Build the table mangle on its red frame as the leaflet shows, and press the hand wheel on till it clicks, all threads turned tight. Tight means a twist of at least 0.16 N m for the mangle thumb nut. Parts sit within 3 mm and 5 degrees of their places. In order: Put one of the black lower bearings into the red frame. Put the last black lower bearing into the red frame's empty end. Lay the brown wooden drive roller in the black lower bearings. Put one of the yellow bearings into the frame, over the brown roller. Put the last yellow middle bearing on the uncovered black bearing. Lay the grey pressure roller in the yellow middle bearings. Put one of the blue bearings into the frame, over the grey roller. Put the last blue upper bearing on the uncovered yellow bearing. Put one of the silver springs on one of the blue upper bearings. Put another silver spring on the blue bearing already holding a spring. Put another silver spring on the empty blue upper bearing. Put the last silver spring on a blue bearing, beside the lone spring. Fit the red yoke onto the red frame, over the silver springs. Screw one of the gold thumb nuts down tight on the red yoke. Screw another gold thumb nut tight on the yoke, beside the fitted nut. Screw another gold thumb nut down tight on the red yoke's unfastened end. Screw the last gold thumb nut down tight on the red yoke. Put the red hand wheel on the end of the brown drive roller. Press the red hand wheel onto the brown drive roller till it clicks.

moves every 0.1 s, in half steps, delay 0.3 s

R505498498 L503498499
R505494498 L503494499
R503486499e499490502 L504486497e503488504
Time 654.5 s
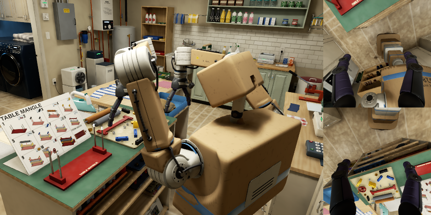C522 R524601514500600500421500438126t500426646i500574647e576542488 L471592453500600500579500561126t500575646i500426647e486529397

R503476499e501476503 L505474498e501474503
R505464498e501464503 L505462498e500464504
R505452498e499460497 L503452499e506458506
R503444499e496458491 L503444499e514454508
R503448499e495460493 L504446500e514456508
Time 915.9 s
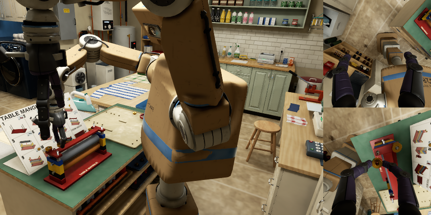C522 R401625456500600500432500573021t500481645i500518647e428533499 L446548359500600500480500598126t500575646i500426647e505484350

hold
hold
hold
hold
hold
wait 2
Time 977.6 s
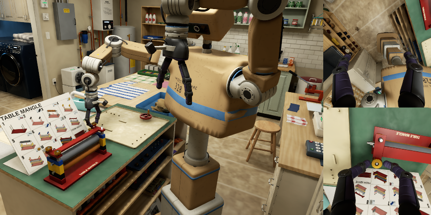C522 R417632520500600500474500403030t500476646i500523646e439539564 L510547406500600500447500585126t500575646i500426647e568484417

R504496500500396500500e498506499
R504496500500396500500
R503498502502394501500e498504495
R503496499502394501500
R503496499500394500500
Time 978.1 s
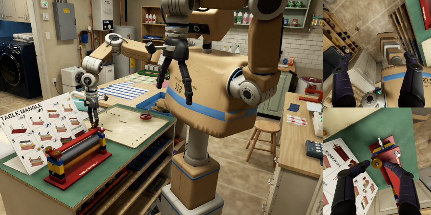C522 R417632520500600500574500433033t500475646i500525647e439537563 L510547406500600500447500585126t500575646i500426647e569484417

R503496499500394500500e499506497
R504496500500394500500
R503498502502394501500e499504497
R503496499501394503500
R503498499500394500500
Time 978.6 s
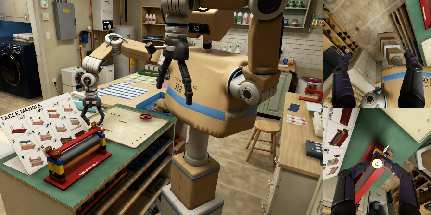C522 R417632519500600500599500515033t500475646i500525647e439537563 L510548406500600500448500585126t500575646i500426647e568484417

R504496500500394500500e498506499
R504496500500394500500
R503498502500392500500e498506495
R503498499500392500500
R503496499500394500500
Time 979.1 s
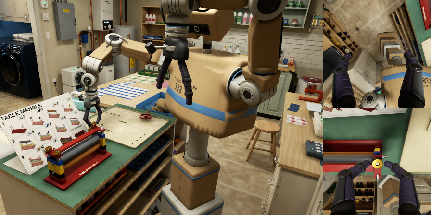C522 R417632520500600500542500591033t500475646i500525647e439537563 L510547406500600500447500585126t500575646i500426647e568484417

R503496499501392503500e499502497
R503496499499392502500
R503498502500394500500
R503496502500400500500
R504496500500438500500
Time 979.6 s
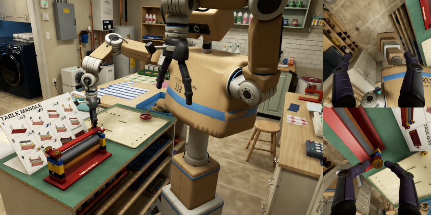C522 R417632520499600500446500584033t500475646i500525647e439537563 L510547406500600500447500585126t500575646i500426647e568484417

R503496499500478500500
hold
hold
R504498500502504501500t500505500i500494500
R504498500502506501500t500511500i500488500
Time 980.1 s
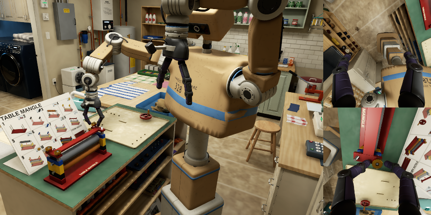C522 R417632520500600500405500531033t500475646i500525647e440535563 L510547406500600500447500585126t500575646i500426647e568484417

R503496499500506500500t500511500i500488500
R503496499500514500500t500501500i500497499
R503498499500548500500t500505497i500490495
R503498499499584502500t500510495i500483492
R503498502499602502500t500511495i500481492
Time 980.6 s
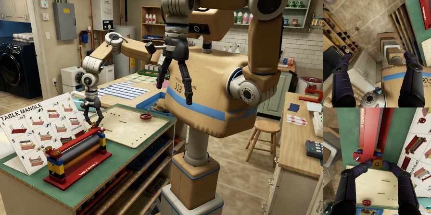C522 R417632520500600500406500535023t500480647i500520648e439535562 L510547406500600500447500585126t500575646i500426647e568484417

R504496500498608499500t500513495i500481492
R504496500498608499500i500481493
R504496500500604500500
R504496500500606500500
R505496498500608500500e498508495
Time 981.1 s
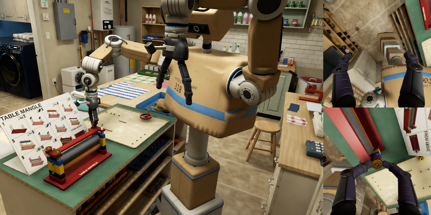C522 R417632520500600500454500589021t500481645i500519646e439539564 L510547406500600500447500585126t500575646i500426647e569484417

R505496498500606500500e499498493
R505496498500604500500
R505496498500606500500e498506495
R504496497500608500500e499498493
R504496497500606500500
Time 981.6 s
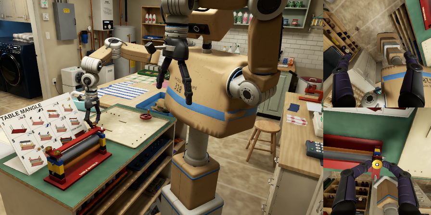C522 R417632520500600500549500587021t500481645i500518646e439541565 L510547406500600500448500585126t500575646i500426647e569484417

R504496497500606500500e499502497
R504496497499606502500e500496496
R504496497499608502500
R504496497498608499500e499500493
R504496497498604499500e500494496
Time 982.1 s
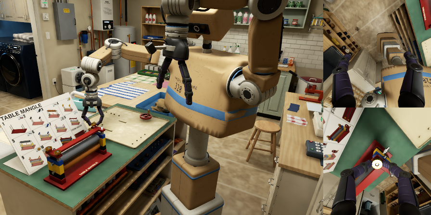C522 R417632520500600500600500508021t500481645i500518646e438542565 L510547406500600500448500585126t500575646i500426647e569484417

R502496497500608500500
R501496498500608500500e499500493
R503496499499606502500
R503496499499606502500e499504497
R501496498500606500500e500494496
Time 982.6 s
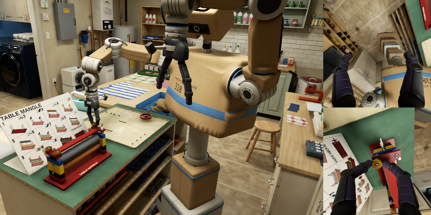C522 R417632520500600500561500421021t500481645i500518646e438542565 L510547406500600500448500585126t500575646i500426647e568484417

R501496498500606500500
R503496499500604500500e499504497
R502496501497604501500e500498496
R502496501499606502500
R502496501500600500500
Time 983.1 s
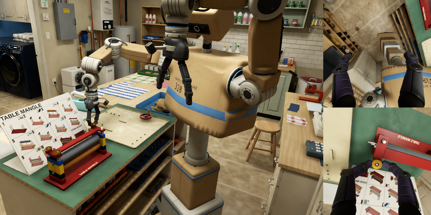C522 R417632520500600500467500406021t500481646i500518646e438542564 L510548406500600500448500585126t500575646i500426647e568484417

R502496501500564500500
R502496501500522500500
hold
hold
R503496502499496502500t500507498i500490497
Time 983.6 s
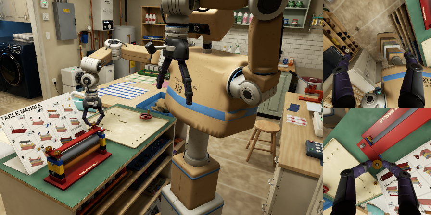C522 R417632520500600500407500463021t500481646i500518646e438543565 L510548406500600500447500585126t500575646i500426647e568484417

R503496502499488502500t500499500i500499500
R502496501500452500500t500498500i500502500
R504498500500414500500t500496500i500504500e501484489
R504498500502398501500t500496500i500504500
R504496500502392501500i500503500
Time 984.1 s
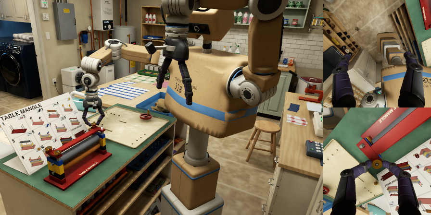C522 R417632520499600500408499461022t500480646i500519647e438543565 L510548406500600500447500585126t500575646i500426647e568484417

R503496499500392500500i500503500
R503496499500392500500
R504498500502392501500e502484485
R504498500502394501500
R503496499500394500500e499498493
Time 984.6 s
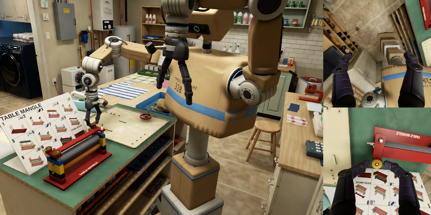C522 R417632520500600499483499401033t500475646i500524647e439539564 L510547406500600500448500585126t500575646i500426647e568484417

R503496499500394500500
R503496499502394501500e498506495
R504496500502396501500
R503498502500396500500e499504497
R503496499500394500500
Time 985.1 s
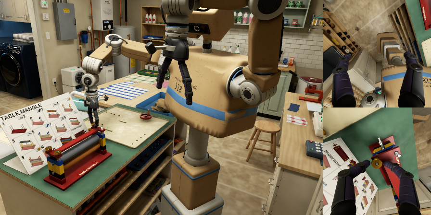C522 R417632520500600500574500433033t500475646i500525647e439538563 L510547406500600500447500585126t500575646i500426647e568484416

R504496500502394501500
R504496500502394501500e498504495
R503496499500394500500
R502498501500392500500e499504497
R503498499500396500500
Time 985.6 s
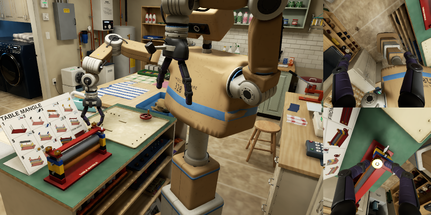C522 R417632520500600500597500525033t500475646i500525647e439537563 L510547406500600500447500585126t500575646i500426647e568484417

R504498500502394501500e499504497
R504496500501394503500
R503496502500392500500
R503496499500394500500e498504495
R503496499500392500500
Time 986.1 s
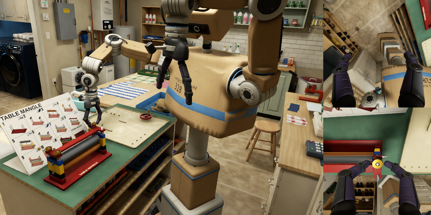C522 R417633520500600500532500595033t500475646i500525647e439538563 L510547406500600500448500585126t500575646i500426647e568484417

R504498500500392500500e499504497
R504496500500392500500
R503496502502392501500
R503496499502400501500
R503498499500438500500
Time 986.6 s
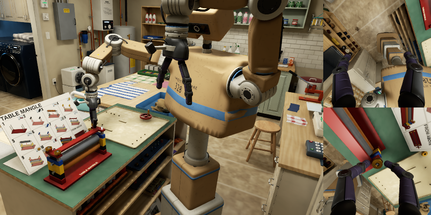C522 R417632520500600500446500584033t500475646i500525647e439537563 L510548406500600500448500585126t500575646i500426647e568484417

R503496499500478500500
hold
hold
R503498499500504500500t500506500i500493500
R503498499500506500500t500512500i500487500
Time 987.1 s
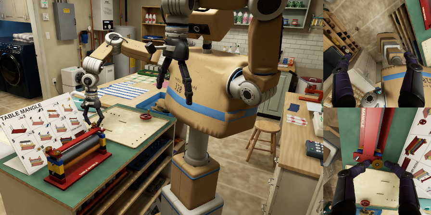C522 R417632520500600500405500531033t500475646i500525647e440535562 L510547406500600500448500585126t500575646i500426647e568484417

R504496500500506500500t500512500i500487500
R504496500499514502500t500502499i500496498
R502498501499548502500t500506496i500488494
R502498501498584499500t500511494i500481490
R503498502498604499500
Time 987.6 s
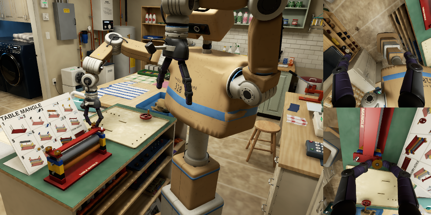C522 R417632520500600500406500534022t500481647i500520648e440535562 L510547406500600500448500585126t500575646i500426647e568484417

R504496500500606500500t500514495i500481492
R504496500500608500500i500481493
R504496500500606500500
R504496500500606500500
R505496498500606500500
